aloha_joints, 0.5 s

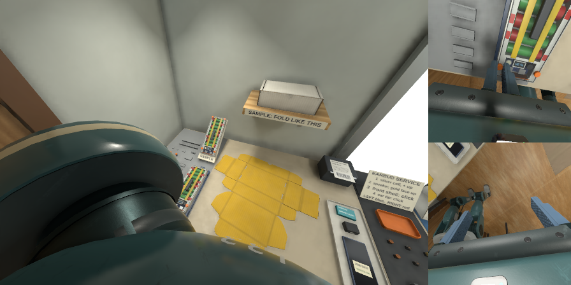R joints 30 106 -6 123 -64 102 -150, 284 -395 400, 0 0 -100, 0 -100 0, 110. L joints -53 32 30 133 -138 88 29, 156 398 48, 0 0 -100, 43 -90 0, 10. Torso joints 478. Base. Head 47 41. Camera 87 61 611, 51 55 -66, 73 -68 0
[-0.917, 0.556, 0.522, 2.327, -2.400, 1.538, 0.499, 0.09, 0.529, 1.859, -0.106, 2.144, -1.113, 1.788, -2.610, 1.00, 0.478, 0.000, 0.000, 0.000, 0.819, 0.720]

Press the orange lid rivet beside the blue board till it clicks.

[-0.917, 0.556, 0.523, 2.329, -2.400, 1.539, 0.499, 0.23, 0.529, 1.859, -0.105, 2.144, -1.113, 1.788, -2.610, 1.00, 0.478, 0.000, 0.000, 0.000, 0.818, 0.720]
